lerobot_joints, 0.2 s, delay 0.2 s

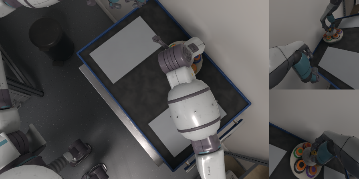R joints 133 20 -86 89 64 -87 75, 838 75 106, 0 1 -100, 100 -10 0, 15, tips 21 40 152, 34 76 154, 9 76 154. L joints 145 66 -95 94 104 -67 -7, 773 376 155, 0 1 -100, -82 58 0, 25, tips 24 -27 133, 25 -90 135, 9 -54 93. Torso joints 339. Base. Camera 486 -25 1042, 10 13 -99, 77 -63 0
{"right_j1.pos": 133.4, "right_j2.pos": 19.6, "right_j3.pos": -86.2, "right_j4.pos": 89.5, "right_j5.pos": 63.8, "right_j6.pos": -87.2, "right_j7.pos": 75.2, "right_grip.pos": 13, "right_thumb_x.pos": 20.8, "right_thumb_y.pos": 40.5, "right_thumb_z.pos": 152.2, "right_index_x.pos": 34.3, "right_index_y.pos": 75.7, "right_index_z.pos": 154.4, "right_middle_x.pos": 9.3, "right_middle_y.pos": 76.1, "right_middle_z.pos": 153.9, "left_j1.pos": 144.8, "left_j2.pos": 66.3, "left_j3.pos": -94.8, "left_j4.pos": 94.5, "left_j5.pos": 103.6, "left_j6.pos": -67.3, "left_j7.pos": -6.6, "left_grip.pos": 21, "left_thumb_x.pos": 24.3, "left_thumb_y.pos": -26.5, "left_thumb_z.pos": 133.3, "left_index_x.pos": 25.0, "left_index_y.pos": -90.2, "left_index_z.pos": 135.0, "left_middle_x.pos": 8.6, "left_middle_y.pos": -53.8, "left_middle_z.pos": 92.7, "t1.pos": 339.5, "forward.pos": 0.0, "left.pos": 0.0, "turn_left.pos": 0.0}

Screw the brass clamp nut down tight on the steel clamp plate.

{"right_j1.pos": 140.6, "right_j2.pos": 6.0, "right_j3.pos": -97.2, "right_j4.pos": 73.3, "right_j5.pos": 75.5, "right_j6.pos": -109.2, "right_j7.pos": 117.3, "right_grip.pos": 0, "right_thumb_x.pos": 23.6, "right_thumb_y.pos": 52.1, "right_thumb_z.pos": 149.3, "right_index_x.pos": 32.9, "right_index_y.pos": 69.0, "right_index_z.pos": 152.4, "right_middle_x.pos": 8.9, "right_middle_y.pos": 70.2, "right_middle_z.pos": 151.8, "left_j1.pos": 145.0, "left_j2.pos": 66.3, "left_j3.pos": -94.7, "left_j4.pos": 94.4, "left_j5.pos": 103.7, "left_j6.pos": -67.5, "left_j7.pos": -6.6, "left_grip.pos": 21, "left_thumb_x.pos": 24.1, "left_thumb_y.pos": -26.0, "left_thumb_z.pos": 133.3, "left_index_x.pos": 25.7, "left_index_y.pos": -90.0, "left_index_z.pos": 134.9, "left_middle_x.pos": 8.6, "left_middle_y.pos": -54.1, "left_middle_z.pos": 92.2, "t1.pos": 337.0, "forward.pos": 0.0, "left.pos": 0.1, "turn_left.pos": 0.0}
